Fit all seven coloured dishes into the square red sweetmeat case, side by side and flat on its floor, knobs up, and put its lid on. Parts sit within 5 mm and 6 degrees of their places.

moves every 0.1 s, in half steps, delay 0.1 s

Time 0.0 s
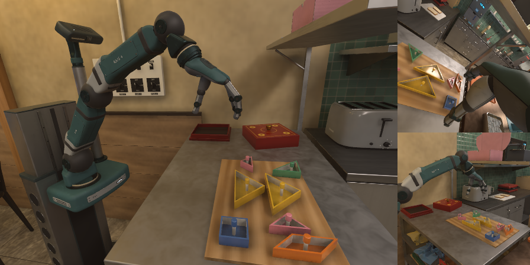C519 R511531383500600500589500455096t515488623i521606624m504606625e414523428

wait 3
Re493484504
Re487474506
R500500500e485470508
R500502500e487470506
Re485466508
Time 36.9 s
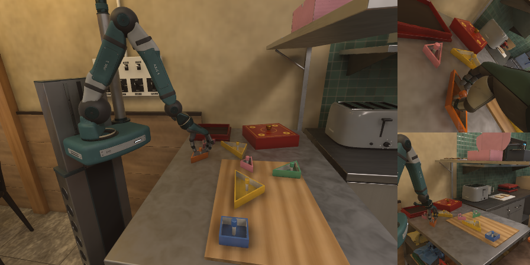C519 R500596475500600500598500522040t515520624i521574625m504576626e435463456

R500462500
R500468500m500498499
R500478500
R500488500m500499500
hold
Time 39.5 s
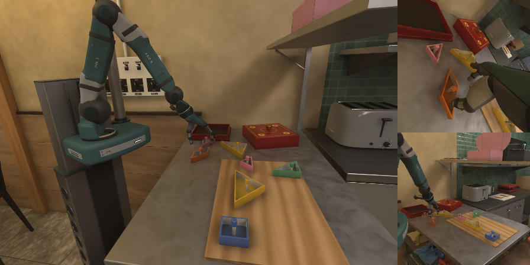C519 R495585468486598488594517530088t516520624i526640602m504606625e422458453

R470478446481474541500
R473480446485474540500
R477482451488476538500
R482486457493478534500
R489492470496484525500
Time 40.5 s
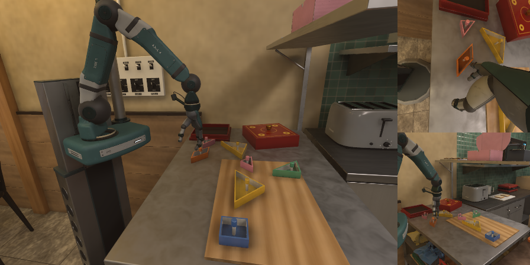C519 R485578451452580464564560548088t515520624i526640602m504606625e427460450

R499502501t499501500i500501499
R496508504
R493514507500502500500
R490528509500504503500
R491542511500504503500
R494550508500504500500
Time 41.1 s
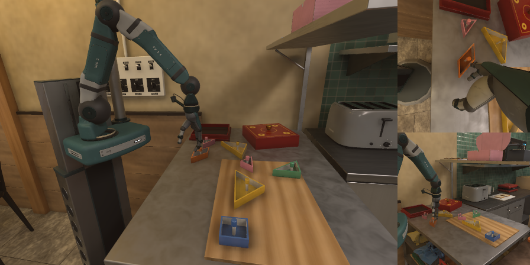C519 R483581452451580464564560547088t515521624i526640601m504606625e429461450

R496548504
R493536507500510500500
R489522512500524500500
R482512525499542499500
R473504538499560499500
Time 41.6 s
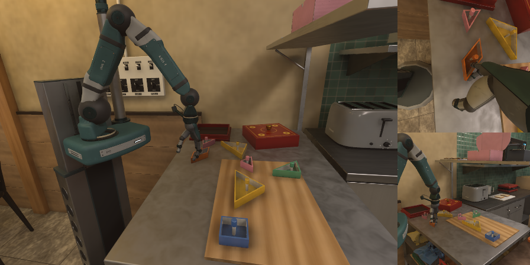C519 R481592455447579469568561541088t515521624i526640601m504606625e436464451

R472500552499576499500
R476500562500584500500
R484500569500588500500
R492500569500586500500
R501500564500580500500
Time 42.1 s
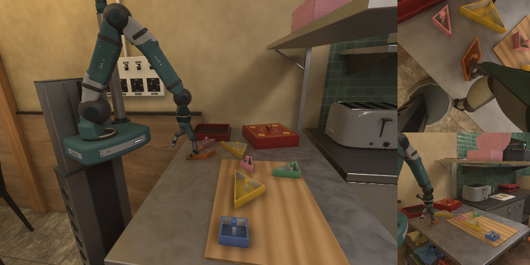C519 R475593471440580510579560487088t515521624i527640601m504606625e432462455

R507500553500568500500
R509500537500550500500
R507500523500532500500
R504500510500516500500
hold
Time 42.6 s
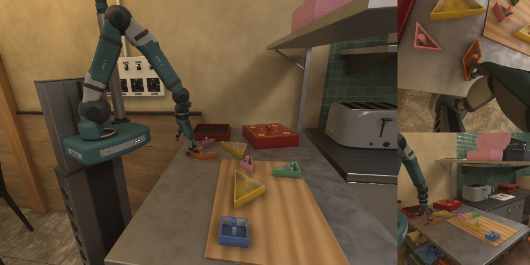C519 R476593485454580539560560448088t515521624i527640601m504606625e431462459

hold
R501500501
hold
R500496500
R500492500
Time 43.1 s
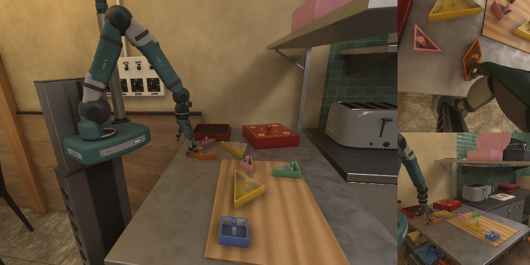C519 R477593485455580540559560446088t515521624i526640601m504606625e431462460

R499478499500498500500
R500462497500492500500
R512450495500482500500
R525448491500468500500
R547458487500450500500
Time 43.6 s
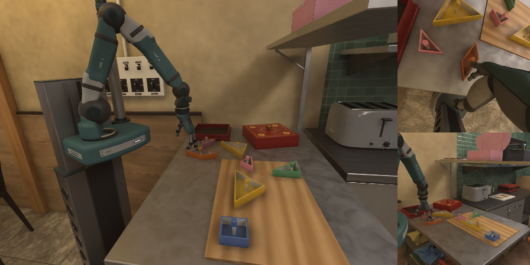C519 R478584484451580536564560453088t515521624i526640602m504606625e425460457

R570472482500432500500
R595486477500416500500
R609496472500406500500
R621500469500402500500
R629498470500402500500
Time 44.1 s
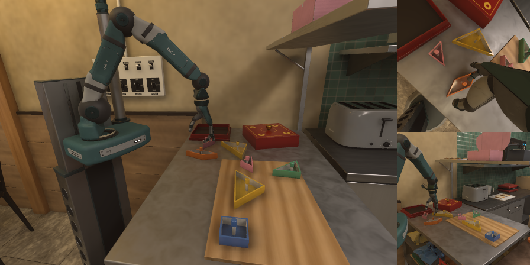C519 R498578478439580500580561500088t515521624i526640601m504606625e438465458

R637498473500402500500
R641500478501404499500
R634500484501412499500
R617498489501424499500
R585498493500446497500
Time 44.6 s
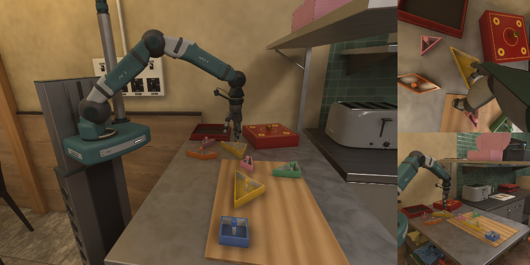C519 R535578469461579453549561562088t515521624i526640601m504606625e463485460

R554500497500466497500
R526498498500484497500
hold
R500498500
R499500501500500500500
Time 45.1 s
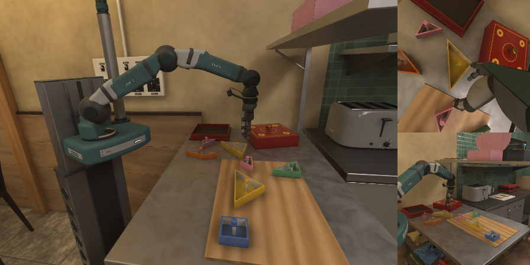C519 R549578468477580444530560574088t515521624i526640601m504606625e471496460

hold
R500502500t500499500
R500508500
R499518499
R499532499
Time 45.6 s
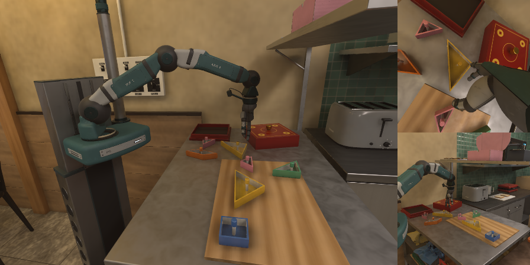C519 R549579468477580444530560574088t515520624i526640601m504606625e471496460

R499544499
R500548500
R497546500500502500500
R493534501500510500500
R489518499501522499500
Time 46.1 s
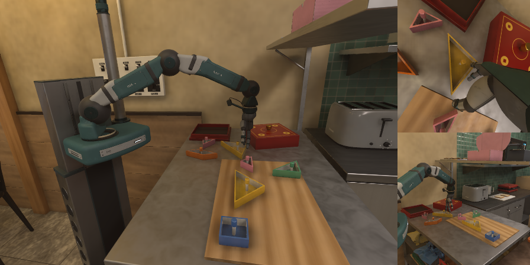C519 R548590468476580444531561574089t514520624i526640601m504606625e473500461

R477508499500540497500
R467502500500558500500
R459500505500572500500
R454500509500580500500
R454500515500582500500
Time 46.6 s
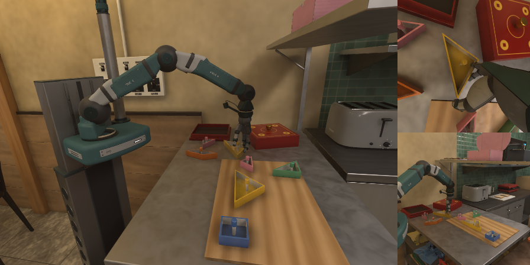C519 R539592469453580463563560549089t514520624i527640601m503607625e469493459

R458500519500582500500
R465500524500576500500
R472500523500564500500
R481500517500546500500
R488498511499528501500
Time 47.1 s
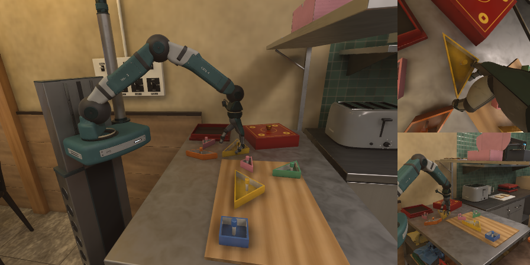C519 R530593476440580498580560502089t514520624i527640601m503607625e464486460

R496500504500514503500
hold
R500500500
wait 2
R500496500500498500500
R500488497500496500500
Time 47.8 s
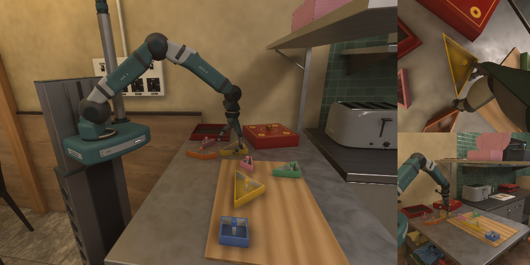C519 R528592478440580506579561492089t514520624i527640601m503607625e463485460

R499472496500494500500
R497458497500492500500
R487450504500486500500
R474448510500478500500
R455460522500462500500
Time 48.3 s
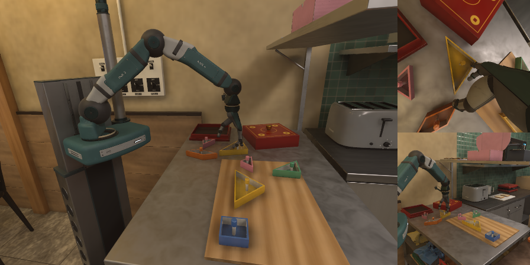C519 R527584477440580502580560498089t514520624i526640601m504607625e460481459

R439474531500450500500
R429486537500440500500
R426494540499434501500
R433498539499438501500
R446498535499446501500
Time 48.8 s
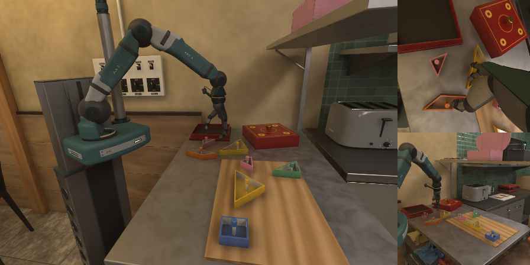C519 R511578485446580474572560535089t514520624i526640601m504607625e448472463

R463498525500462500500
R478498514500476500500
R490500507
R497500503
R500500500499500501500
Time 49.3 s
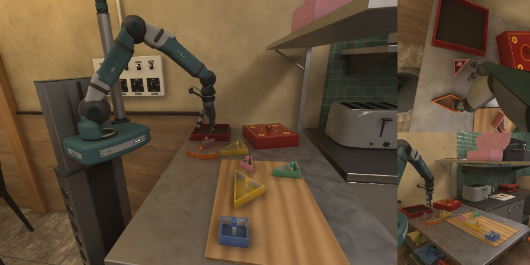C519 R503577490457580458557560556089t514520624i526640601m504607625e442469466

hold
R500500500500500500500
R499500501
R494504505
R490512509
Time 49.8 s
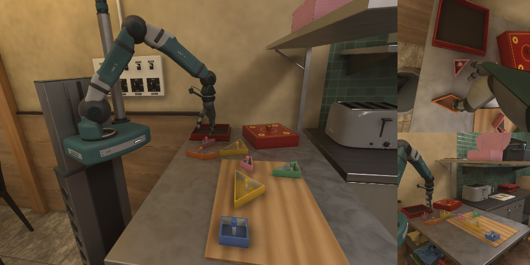C519 R503577490457580458557560556089t514520624i526640601m504607625e443469466

R485526513
R484538515
R488546511
R493550507
R496542504500506500500
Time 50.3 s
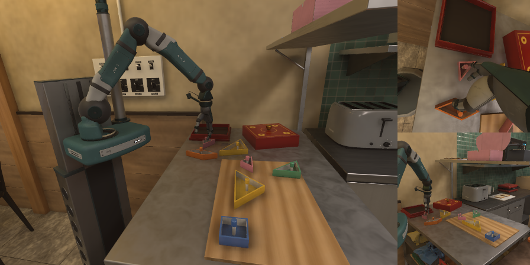C519 R499585493457580458557560556089t514520624i526640601m504607625e444471469

R494528505501514499500
R488516511501532499500
R481506517500548500500
R477502526500566500500
R478500533500578500500
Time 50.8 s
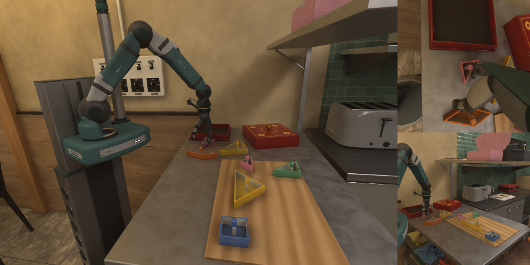C519 R495592497447580472571560537089t514520624i526640601m504607625e446473471

R481500539500584500500
R487500542500584500500
R492500539500578500500
R497498532500566500500
R499498523500548500500
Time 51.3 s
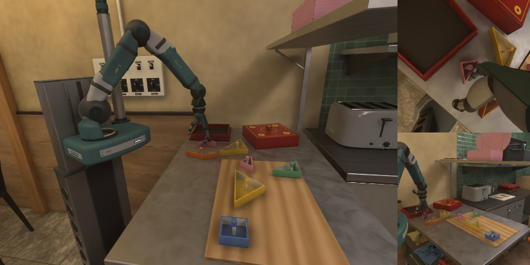C519 R492592509442580516577560479089t514520624i526640601m504607625e443472473

R502500514500530500500
R503500506500514500500
R501500501
hold
hold
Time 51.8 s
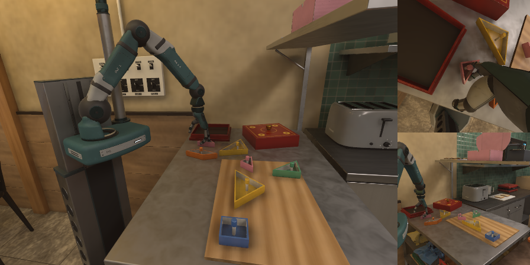C519 R492592512446580526571560465089t514520624i526640601m504607625e443472474

R500500500500502500500
hold
R499498501
R499494501
R499482499501498499500
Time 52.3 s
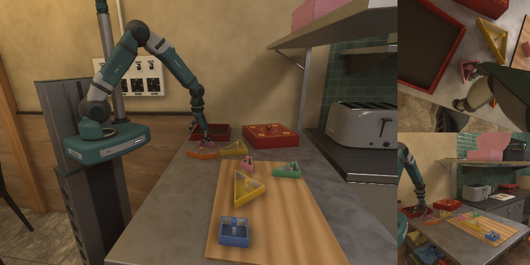C519 R492592513446580527571560464089t514520624i526640601m504607625e443472474

R499466496501496499500
R502448490500494500500
R511438482500494500500
R527444462500496500500
R544458441499496501500
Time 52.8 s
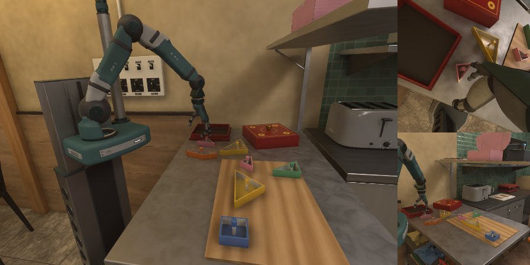C519 R495579508446580525573560467089t514520624i526640601m504607625e437467468

R561476421499496501500
R573490405500494500500
R579498396500494500500
R579498394500494500500
R579500394
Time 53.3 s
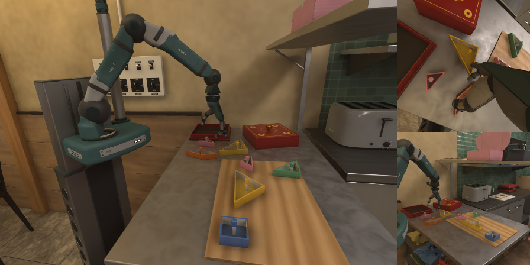C519 R512575486444580522574560470089t514520624i526640601m504607625e444469461

R580500395500496500500
R580500395500494500500
R580500395500494500500
R579498394500494500500
R579498394500494497500
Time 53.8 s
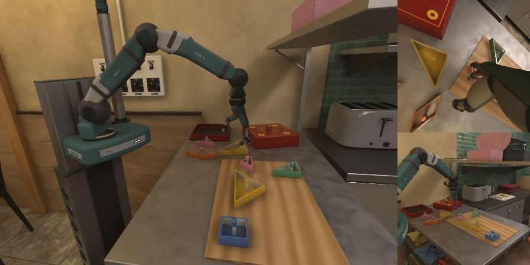C519 R533575457443579520575561474089t514520624i526640601m504607625e458479450

R580498395500496497500
R579500396500496500500
R571500409500496500500
R561500421499496499500
R541500444
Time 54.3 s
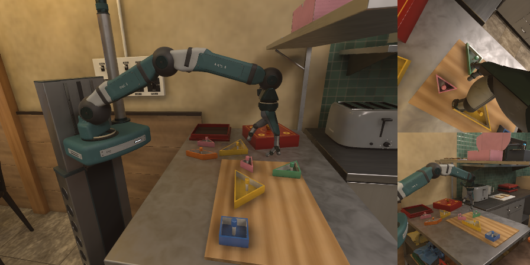C519 R555574428442580517576560477089t514520624i526640601m504607625e475504436

R526500466500498500500
R514500485500498500500
hold
hold
hold
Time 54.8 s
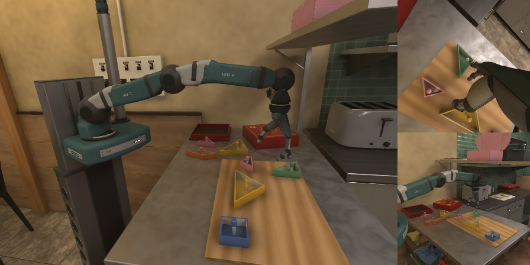C519 R559574423442580516577560478089t514520624i526640601m504607625e478513433

R501508501
R501520501
R501536504
R501546504
R500550503
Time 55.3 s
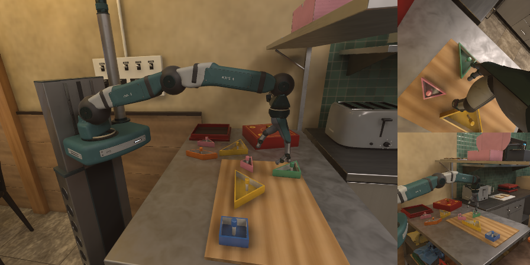C519 R559580423442580517577560478089t514520624i526640601m504607625e479514434

R500548503499502499500
R501534507499512499500
R502520514500524500500
R506510530500544500500
R509504543500560500500
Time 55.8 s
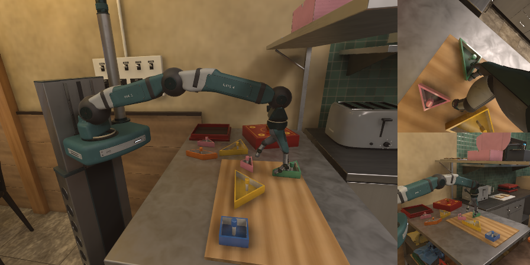C519 R560589426445580524573560468089t514520624i526640601m504607625e479516434

R513498547500566500500
R516500545500562500500i499500500
R513500532499546499500
R510500520499530499500
R505498509500514500500
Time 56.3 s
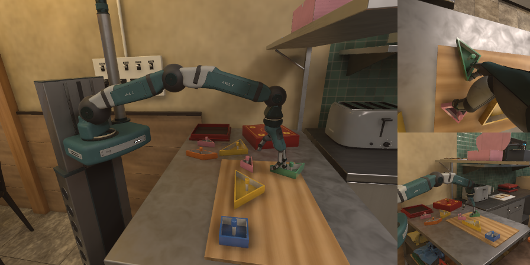C519 R564590439465580549547560435089t514520624i527639602m503607625e479513439

R501500501500504500500
hold
Ri500501499
hold
R501498501500502500500
R503498503500504500500i499500500
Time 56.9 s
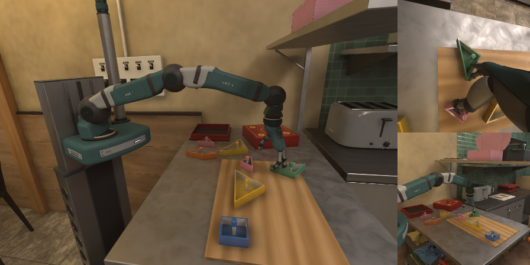C519 R564590439466580550545560434088t514520624i527640602m504606625e479513440

R501498504500506500500
R501496504
R500484503
R497470497500496500500
R489456488500492500500
